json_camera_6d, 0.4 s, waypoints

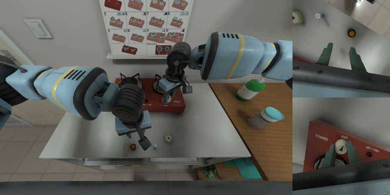R 107 1 482, 0 65 76, -83 43 -36, 27. L -41 147 406, 1 64 77, -97 20 -15, 42. Base. Head 0 50. Camera 483, 0 -64 -76
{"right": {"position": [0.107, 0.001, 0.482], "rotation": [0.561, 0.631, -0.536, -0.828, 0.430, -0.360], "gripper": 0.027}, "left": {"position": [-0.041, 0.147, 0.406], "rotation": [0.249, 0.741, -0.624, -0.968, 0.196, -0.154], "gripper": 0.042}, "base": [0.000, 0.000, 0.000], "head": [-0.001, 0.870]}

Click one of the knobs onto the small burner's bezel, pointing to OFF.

{"right": {"position": [0.101, -0.003, 0.497], "rotation": [0.596, 0.617, -0.514, -0.803, 0.460, -0.379], "gripper": 0.000}, "left": {"position": [-0.041, 0.146, 0.406], "rotation": [0.248, 0.741, -0.624, -0.969, 0.195, -0.153], "gripper": 0.042}, "base": [0.000, 0.000, -0.001], "head": [-0.001, 0.868]}
